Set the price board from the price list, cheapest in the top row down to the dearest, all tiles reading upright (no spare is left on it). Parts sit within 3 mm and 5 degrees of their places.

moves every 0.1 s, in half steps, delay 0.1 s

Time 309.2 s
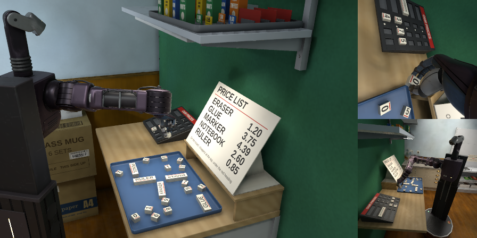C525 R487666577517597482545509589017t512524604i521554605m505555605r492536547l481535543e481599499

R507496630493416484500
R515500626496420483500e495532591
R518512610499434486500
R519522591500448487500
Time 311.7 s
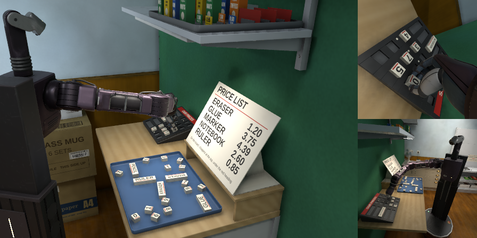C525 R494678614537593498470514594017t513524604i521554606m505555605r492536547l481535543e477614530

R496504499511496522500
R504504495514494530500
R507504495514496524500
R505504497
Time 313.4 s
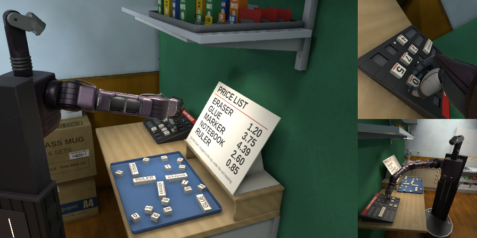C525 R494679614522597507466500594026t512520605i520559606m505558605r492535550l482535545e477616528

R491470495r500499504l500499503
R486452483r500499504l500500502
R479440459r500500502
R476438426499498502500t500498500i500502500m501503501l500500501
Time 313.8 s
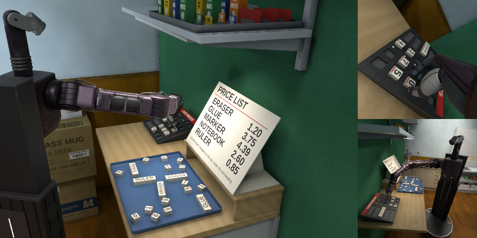C525 R493673612522597507466500594026t512520605i520559606m505558605r492534554l482534548e479614526

R475448392r500500501
R477468367t500498500m500502500l500500501
R477482357l501499501
R480496357498488506500e484436384
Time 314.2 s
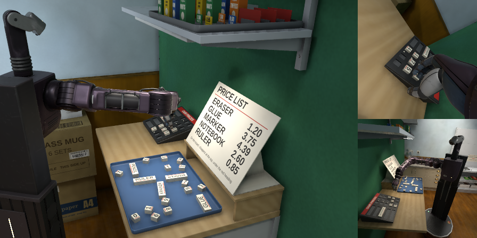C525 R488664587522597507466500594030t512518605i520561606m505561605r492534555l482533549e481599500

R484504355495470509500
R489510356494452511500
R490512357494440511500
R492514359493430512500
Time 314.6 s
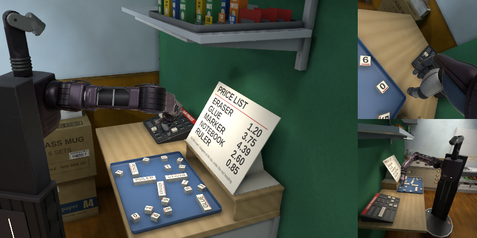C525 R486665562516598508446501584030t512518605i520561606m505561605r492534555l482533550e477592486

R492516359493424512500
R492520362491420511500
R493522360491420508500
R495524361488422505500
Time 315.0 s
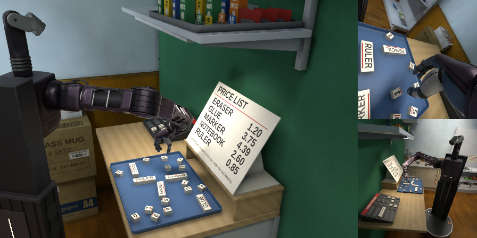C525 R484669534504599509412500547030t512518605i520561606m505561605r492534555l482533550e473591475

R496528360487424503500e497486497
R496534373489432501500e503472513
R496538391490444500500
R495542421493458499500
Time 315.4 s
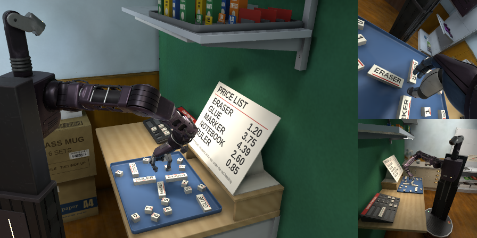C525 R483676505500600503400500497030t512518605i520561606m505561605r492534555l482533550e472587474

R497540453496474499500
R499530476
R499514492497496500500
hold
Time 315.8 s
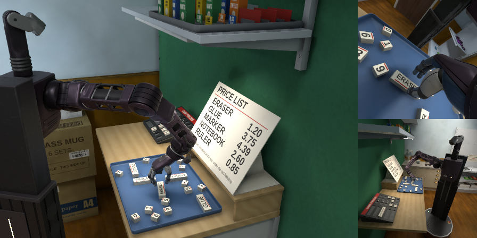C525 R483682499500600501401500486030t512518605i520561606m505561605r492534555l482533550e473588476

hold
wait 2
R497500503
R499500504
R499500504
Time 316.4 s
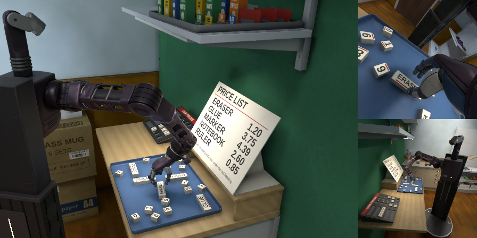C525 R483682499500600500401500485030t512518605i520561606m505561605r492534555l482533550e473589476

R499500504
hold
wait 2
R499512502
R499526502
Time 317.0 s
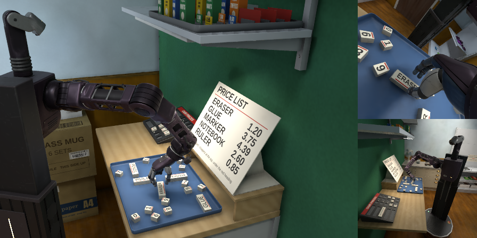C525 R483682499500600500401500485030t512518605i520561606m505561605r492534555l482533550e473589477

R499532502498500499500
R499526502t500506500i500493500m500495500
R499516502
R497508503t500506500i500493500m500495500
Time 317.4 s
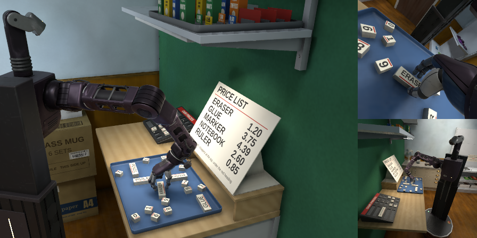C525 R483687499500600500401500485028t512519605i520560606m505560605r492534555l482533550e475592479

Rt500502499i499497499m501500500
R499502502t501507498i499495498m500498499r500500499
Rt501513496i499493498m500496498r500500497l500500498
Rt502515496i499492498m500494498
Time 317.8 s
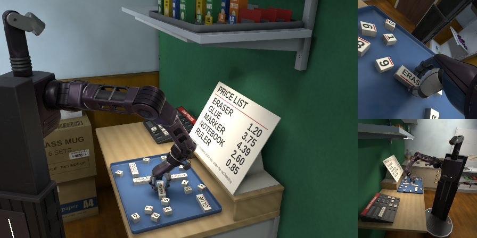C525 R483688499500600500401500486022t512521604i520556606m505557605r492534555l482533550e475592480

hold
R499490502r500500498l501500498
R499470502r500500498
R494452516500506500500r500500498l501500498
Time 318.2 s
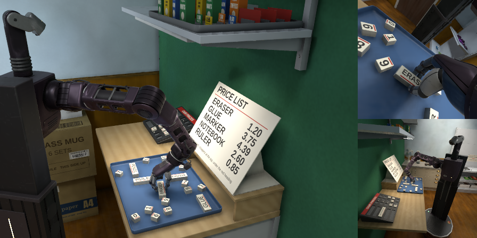C525 R483686499500600500401500485021t513522604i520556606m506557605r492534552l483533547e474591479

R489438545502518501500
R484440580500530503500r500500498l500500498
R483450613501544506500
R485464632499552507500
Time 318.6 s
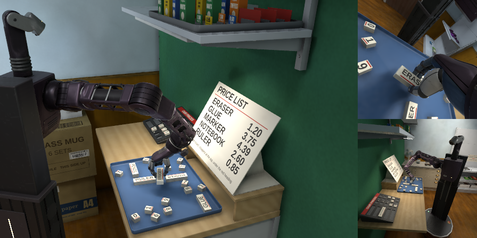C525 R481676509499600500400499500021t513522604i520556606m506557605r492533550l483533545e473588476

R487472645501558508500r499501498l500501499
R488476638502554507500
R488478622502546504500
R488482594503534503500
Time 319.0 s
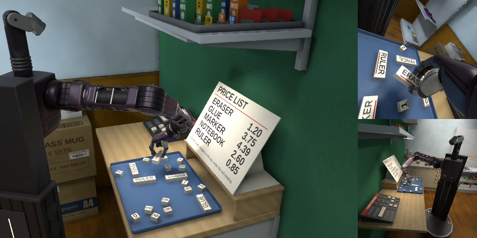C525 R479670539495600501408495538021t513522604i520556606m506557605r491534548l482534544e477592484

R488484568503522503500r500501499l500501499
R493490541502514501500
R495494519
hold
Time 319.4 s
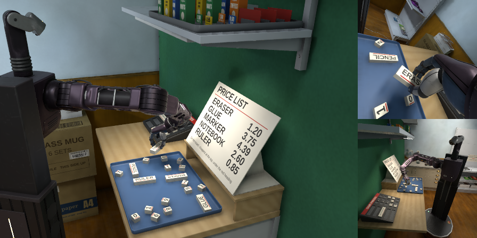C525 R477668548494600503413493548021t513522604i520556606m506557605r492535547l482535543e478593486

hold
hold
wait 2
B503504495
B508512487
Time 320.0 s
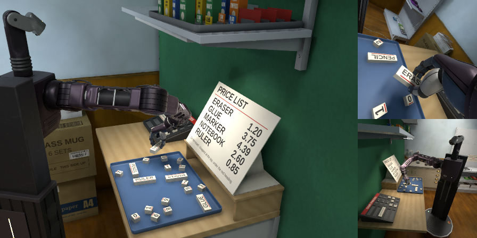C525 R477668548494600503413493549021t513522604i520556606m506557605r492535547l482535543e477593486

B513520478
B518528470
B524535461
B529542453
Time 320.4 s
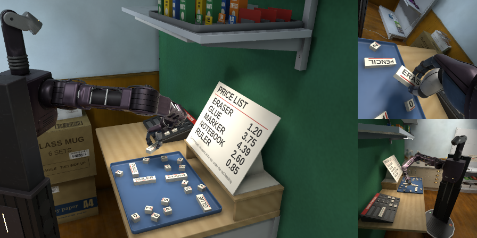C525 R472668548494600504417493555021t513522604i520556606m506557605r492535547l482535543e470593486

B533547447
B537551442
R499500502 B540555437
B541557435
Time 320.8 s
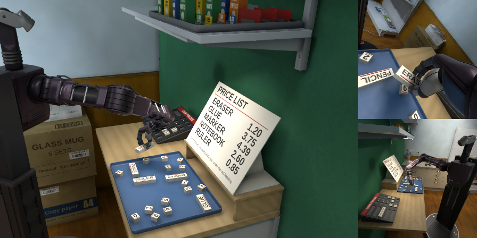C525 R462668548495600504426493567021t513522604i520556606m506557605r492535547l482535543e451593487

B542558434
B541557435
B541556435
B538553439
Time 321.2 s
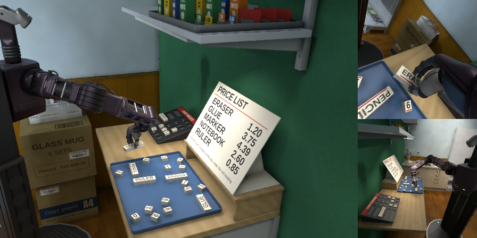C525 R449668550496600505441493580021t513522604i520556606m506557605r492535547l482535543e427593493

B535549444
B532545449
B527539456
B522533463
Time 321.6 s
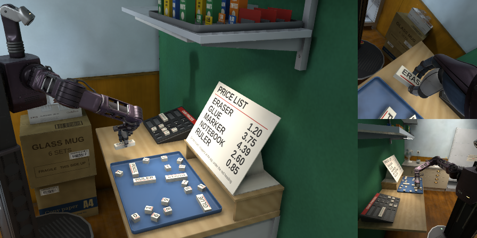C525 R438668554497600506456493589021t513522604i520556606m506557605r492535547l482535543e404593503

B517525472
B512517481
B506509490
hold
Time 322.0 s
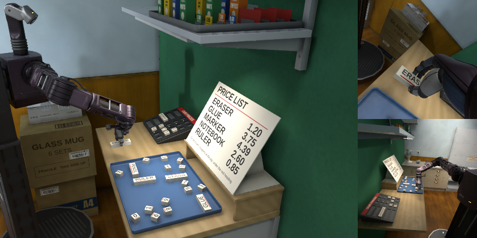C525 R435668556497600506461493592021t513522604i520556606m506557605r492535547l482535543e397593507

hold
hold
hold
R500498508
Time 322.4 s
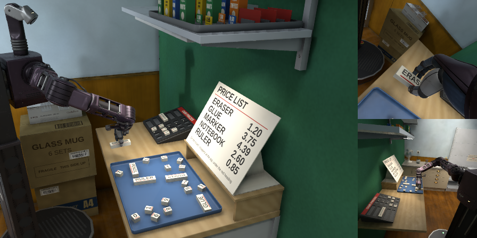C525 R435668556497600506461493592021t513522604i520556606m506557605r492535547l482535543e397593507

R508498520
R519498540
R532496567
R546496591500502500500
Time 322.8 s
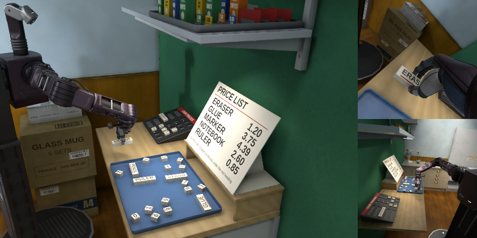C525 R437668561497600506461493592021t513522604i520556606m506557605r492535547l482535543e399594508

R557494613500514502500
R567492626500530502500
R573488632500548502500
R577484630500562504500
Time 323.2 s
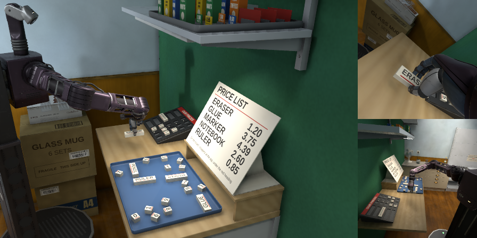C525 R451667586496600506478493597021t512522604i520556606m506557605r492535547l482535543e413603521

R579480626500572504500
R583478624500576502500
R585476622500580500500e548506583
R585476622502582500500e546494591
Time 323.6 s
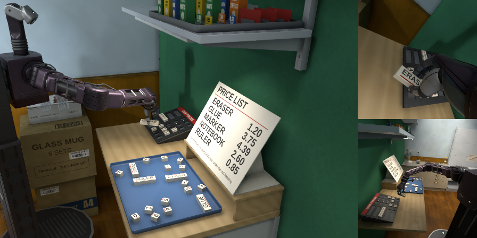C525 R465663607496600507521494598021t512522604i520556606m506557605r492535547l482535543e420607531

R581476626502582500500e545494609
R571482632500582498500e539500625
R551494639500578496500m499494498r500501500e531504641
R533506643500572492500e516508650
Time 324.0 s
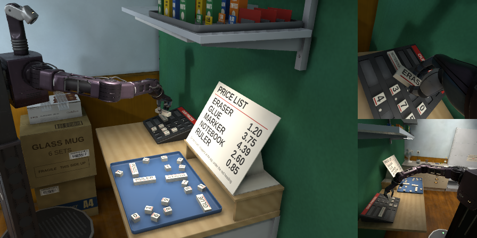C525 R482660636499600509573495568021t512522604i520556606m505557605r492535547l482535543e430607559

R519520628502562490500
R511532606500550490500
R506540566500532494500
R505536536500520496500
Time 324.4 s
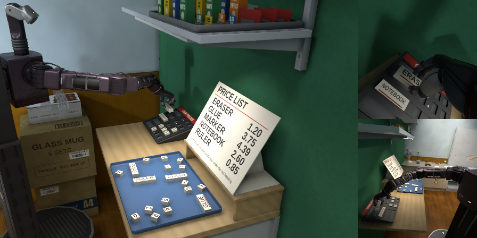C525 R485665657506599508591491540021t513522604i520556606m505556605r492536547l482535543e429611585

R504524510
hold
hold
R496498500500500498500
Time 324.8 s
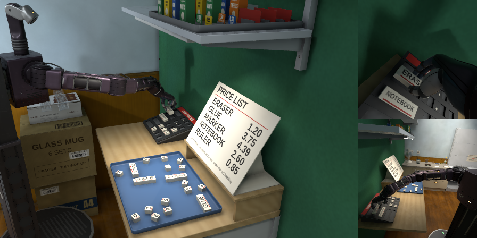C525 R486669659507599508593490536021t513522604i520556606m505556605r492536547l482535543e428613589

hold
hold
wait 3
R496498498
hold
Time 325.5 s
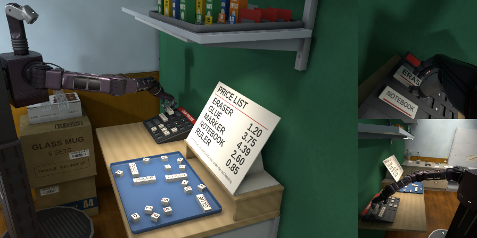C525 R486669659508599508593490536021t513522604i520556606m505556605r492536547l482535543e428613588

hold
hold
R500508498502500500500
R502520498504498500500
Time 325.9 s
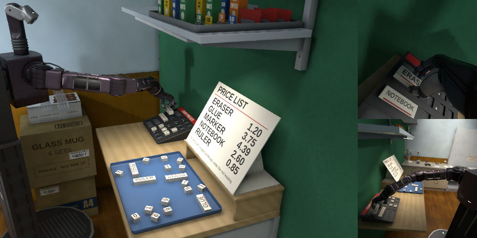C525 R486669658508599508593490536021t513522604i520556606m505556605r492536547l482535543e428613588

R502524500
R502518502
R500514502
R500512500
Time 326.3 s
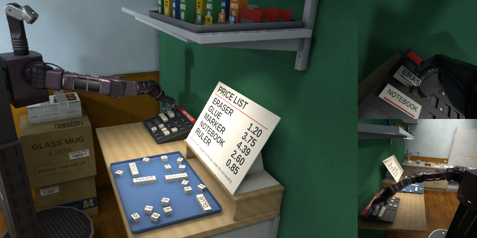C525 R487673658508599510592489537021t513522604i520556606m505556605r492536547l482535543e427616589

R500506496
R502502494498500500500
R500500496494502498500
R498500502492502496500
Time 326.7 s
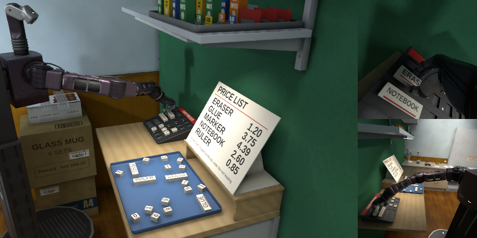C525 R488675658508599508592490537021t513522604i520556606m505556605r492536547l482535543e427617590

R500500504
R502498504498500494500
R498500502504500484500
R492504500509500474500
